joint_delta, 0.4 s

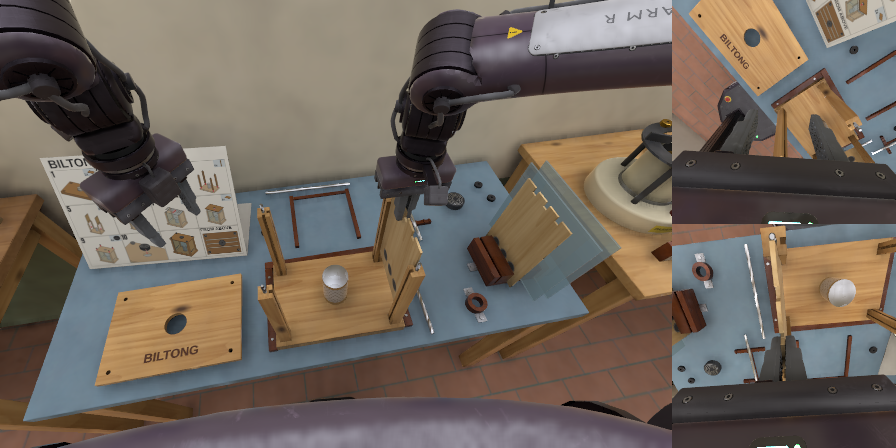R joints 125 33 -124 110 -67 22 158, 459 -149 309, 0 0 -100, -9 100 0, 4. L joints 139 48 -126 120 -77 28 -150, 415 220 373, -1 0 -100, 82 -57 -1, 59. Torso joints 762. Base. Head -4 54. Camera 129 -4 743, 58 -4 -81, -7 -100 0

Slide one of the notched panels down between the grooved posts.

R423503504489516432495496 L500500500501500499501500 B500500500
